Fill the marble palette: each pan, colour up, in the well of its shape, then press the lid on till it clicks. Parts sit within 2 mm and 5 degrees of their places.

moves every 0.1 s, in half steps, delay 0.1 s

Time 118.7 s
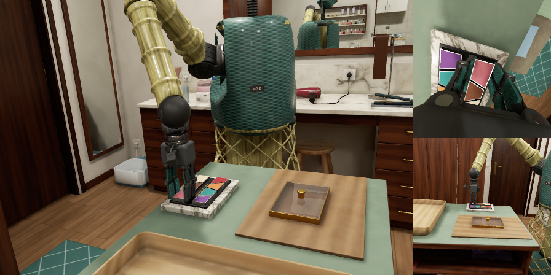C517 R475604469500600500410500544038e447453530

hold
hold
R499504496500498500511
hold
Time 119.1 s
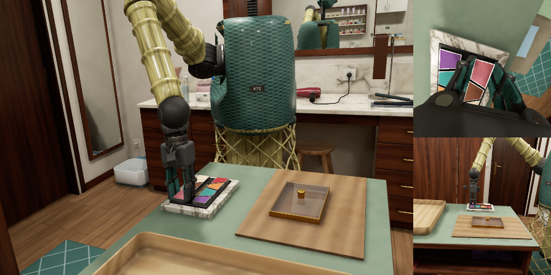C517 R475604469500600500410500544039e447454530

hold
hold
hold
hold
R499498498
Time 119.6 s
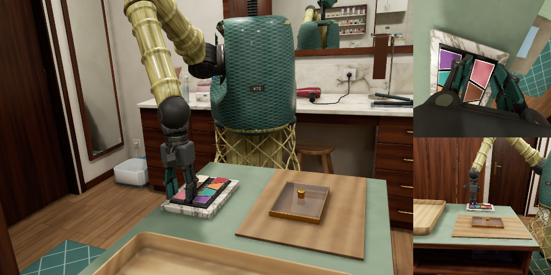C517 R475604469500600500410500543049e447454530

R500490497
R505476496500498500500
R512464496500494500500
R527450492500484500500e497448545
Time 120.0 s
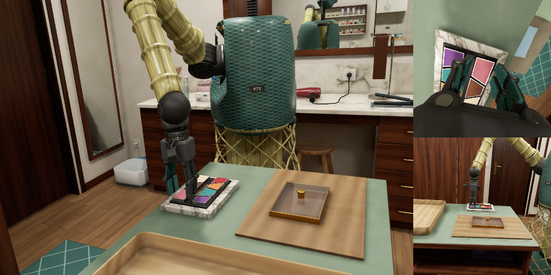C517 R476599469500600500409500542049e447450533

R544440489500472500500e498450547
R567444486500460500500e508456537
R588454483501450502500e515466523
R605468480503440500500e523478507
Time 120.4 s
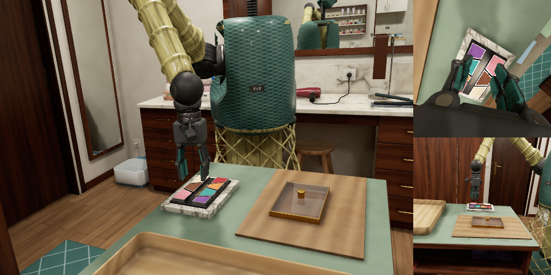C517 R488588467500600499402500520049e447447536

R614482478502434499500e528488497
R618492480500430497500e532496489
R618500480500428500500e532502483
R617504479500430500500
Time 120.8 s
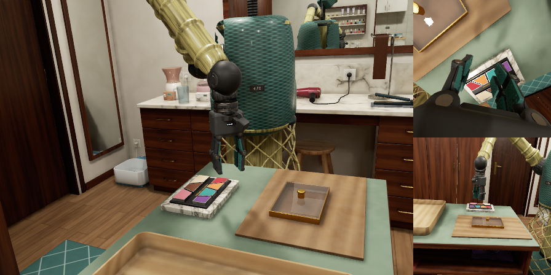C517 R516583463499600500407499463049e456451528

R615506480500432497500
R614508481500436497500
R607512482499442498500e546512478
R595518483499452498500e543512480
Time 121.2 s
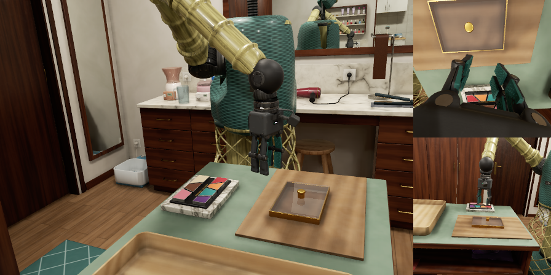C517 R537584460499600500431500428049e464457521

R579524485499462498500e541508484
R559528488499474498500e537504489
R541528494499484498500
R522524499500490497500
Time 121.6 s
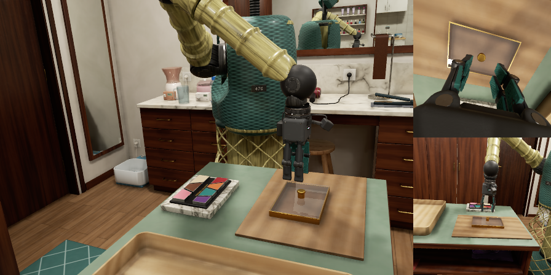C517 R555589457499600500452500413049e473464514

R504518502
R491510504
R484502509
hold
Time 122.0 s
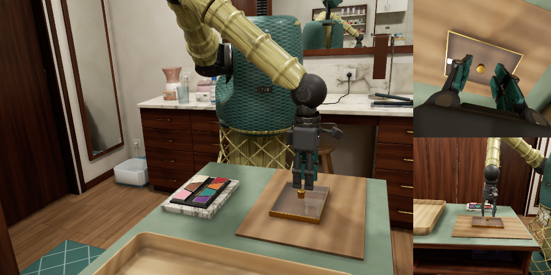C517 R558593457500600501454500411049e472465514

hold
hold
hold
hold
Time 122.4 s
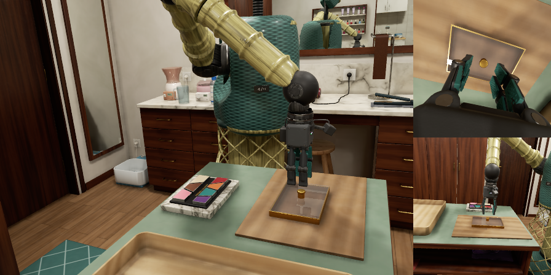C517 R556592458501600500454500411049e472465514

hold
R504506495
R504506495
R500506497
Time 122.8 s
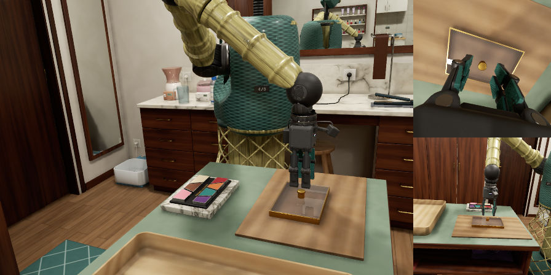C517 R558593457500600500454500411049e474466513

hold
hold
hold
hold
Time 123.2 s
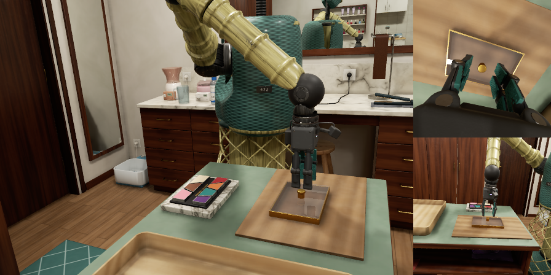C517 R558594457500600500454500411049e473465514

R493516498
R493530498500498500500
R493540498
R496542498500500500500e547522479
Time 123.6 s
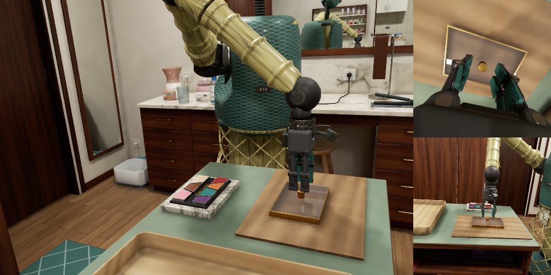C517 R557597457500600500455500411049e473466513

R497536500e548522481
R494526499e548516484
R494514499e546508488
R497508500e544506489
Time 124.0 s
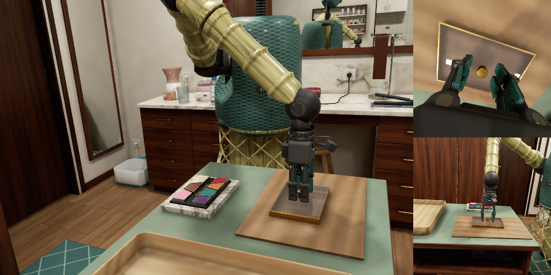C517 R556603457500600500455500411049e474470511

hold
R497504500
R497502500500500500460
R497502500500500500460
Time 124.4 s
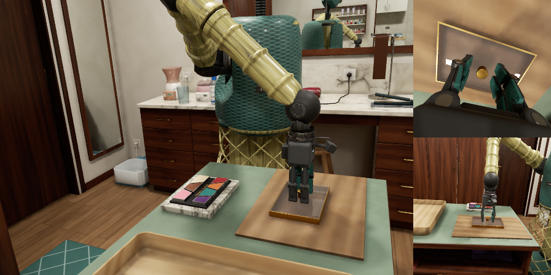C517 R556604457500600500455500411049e474471511

R497504500500500500460
R497504500500500500473
hold
hold
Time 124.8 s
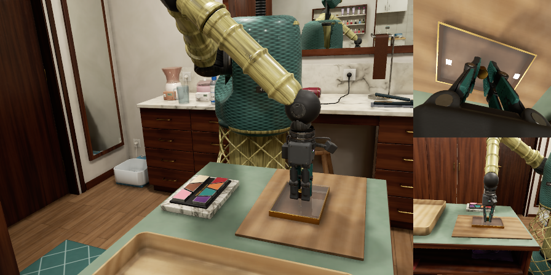C517 R557604457500600500455500411018e474471511

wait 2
R497502500
R496500498
R494494499
R493486500
R487476503
R478466504
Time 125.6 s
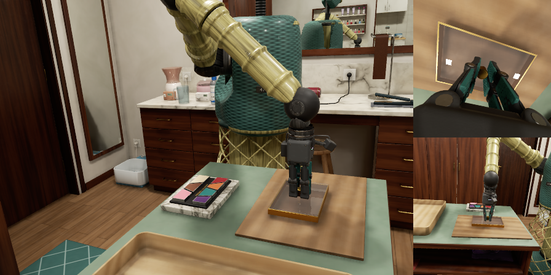C517 R556602457500600500455500411018e473469511

R463458511
R445456517e490468520
R424460523e474468525
R409466529e466468531
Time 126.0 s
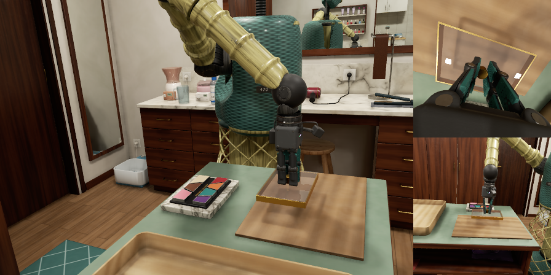C517 R547593460500600499455500411018e465463517

R399476532e461470535
R390484534501498502500e458474534
R385492534e457478536
R388498535502498499500
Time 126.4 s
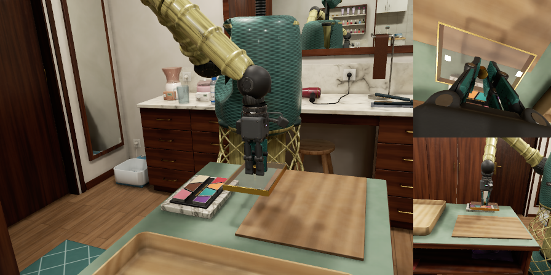C517 R525587467500600499456499410018e447458527

R393506534
R399508529e470486530
R413514524e480490523
R426518519e486492518
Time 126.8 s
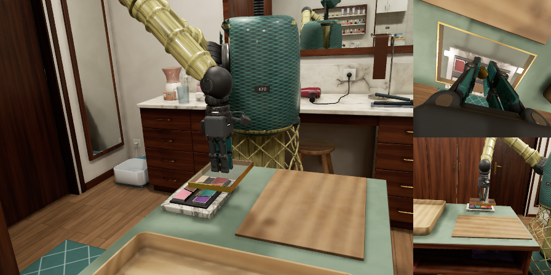C517 R500588476501600499456500410018e427458540

R446524511502498503500e494492512
R467526503e497492510
R488526494
R498522491
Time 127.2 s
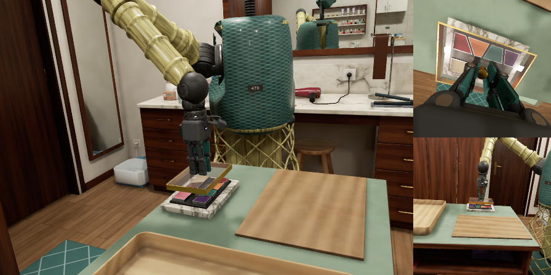C517 R489593479501600500457500410018e425460539

R500514497
R497506502
R488508501
hold
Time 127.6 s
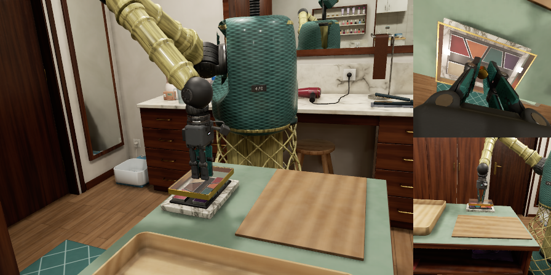C517 R490594479499600500457500410018e425461539

R491502502
R497502500
R501508494
hold
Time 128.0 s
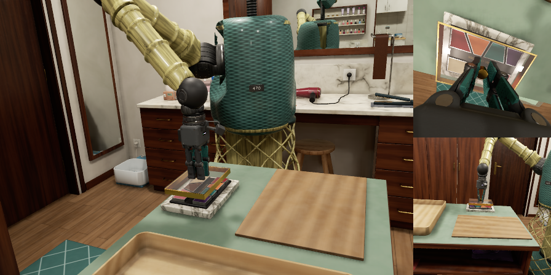C517 R488595480500600500457500410018e424461540

R505506494
hold
hold
hold
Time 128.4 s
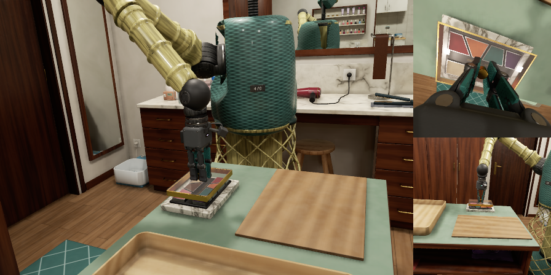C517 R489595479500600500457500410018e425461539

hold
hold
R500500497
R497498500
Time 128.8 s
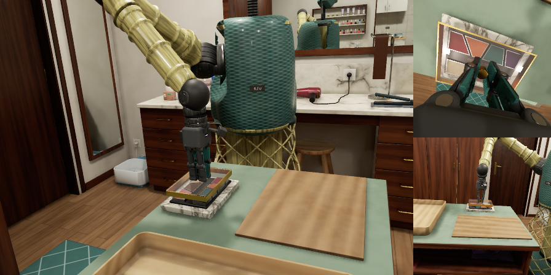C517 R489595479500600500457500410018e424462539

hold
hold
hold
R500506497500502500500
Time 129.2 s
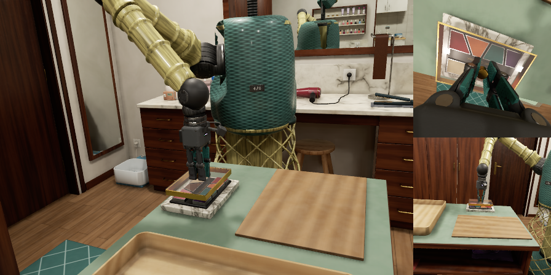C517 R488595479500600500457500410018e424461539

R502510496
R502516496
R500520497
R499518498
